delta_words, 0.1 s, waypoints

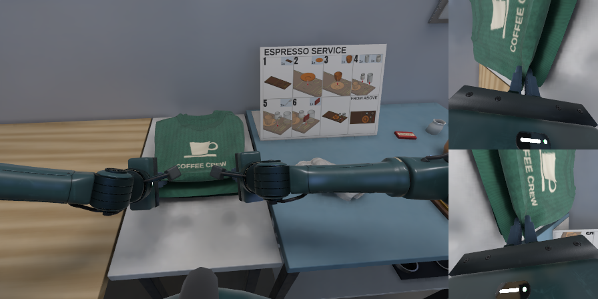R 33 452 402, -26 69 68, -9 -72 69, 8. L -165 451 383, 13 70 71, 7 71 -71, 8. Base. Head -5 42. Camera 514, 0 67 74, 100 0 0

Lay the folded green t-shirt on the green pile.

R right 1 down 1 near 1 tipaway 0 close 3 L down 1 near 2 tipaway 0 close 3 B500500500 E499500
